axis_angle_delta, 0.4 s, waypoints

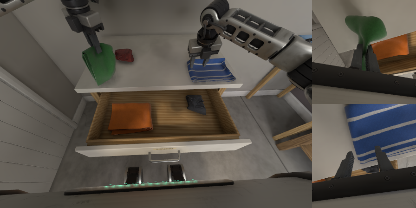R 557 -224 871, 22 -13 -97, -3 -99 12, 48. L 552 207 959, 5 3 -100, -53 -84 -5, 9. Base. Head -3 54. Camera 113 -4 1187, 58 -3 -81, -5 -100 0

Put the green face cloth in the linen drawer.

right position: 2.0 0.3 -0.4; rotation: -0.82 0.46 -0.34 1.5
left position: -3.2 -5.0 0.5; rotation: -0.02 0.08 -1.00 28.0; gripper: 0.5
head: -0.1 0.0
